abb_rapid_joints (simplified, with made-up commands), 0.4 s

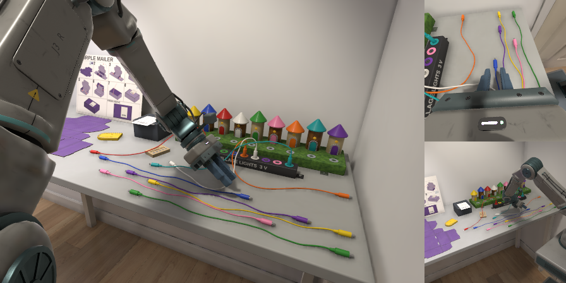R joints -20 46 -22 102 -40 56 -46, 541 -129 897, -16 -75 -64, -98 20 0, 22. Torso joints 512. Base. Camera -2 -196 1228, 90 19 -38, 22 -98 3
MoveAbsJ [-20.3,45.9,-21.8,102.3,-39.9,56.3,-46.2], v10, fine, tool0;
g_MoveTo 21.6;
Set_torso [511.7];
Set_base [0.0,0.0,0.0];

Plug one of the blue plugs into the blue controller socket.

MoveAbsJ [-19.9,46.1,-22.0,102.5,-40.3,55.6,-46.3], v10, fine, tool0;
g_MoveTo 15.5;
Set_base [-0.1,0.0,0.0];
